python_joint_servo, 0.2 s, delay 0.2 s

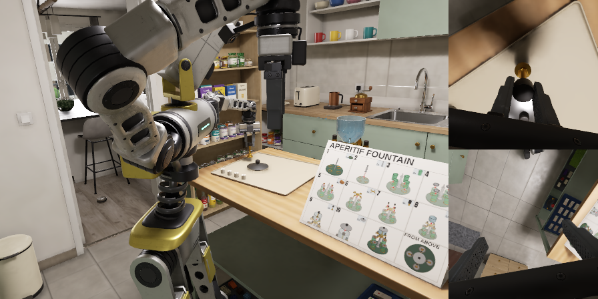R joints 159 54 -120 98 -49 113 -138, 330 -289 462, 0 0 -100, 0 100 0, 110. L joints 89 103 -108 44 -76 77 43, 118 773 101, 0 0 -100, 97 25 0, 27. Torso joints 481. Base. Camera 362 -798 555, -23 93 -29, 97 23 -5
right.servo_j([2.774, 0.944, -2.099, 1.717, -0.847, 1.969, -2.405])
right.gripper.move(0.110)
left.servo_j([1.547, 1.805, -1.886, 0.767, -1.320, 1.341, 0.754])
left.gripper.move(0.027)
torso.move(0.481)
base.move(0.000, 0.000, 0.000)

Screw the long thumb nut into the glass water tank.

left.servo_j([1.461, 1.814, -1.597, 0.994, -1.476, 1.471, 1.313])
left.gripper.move(0.023)
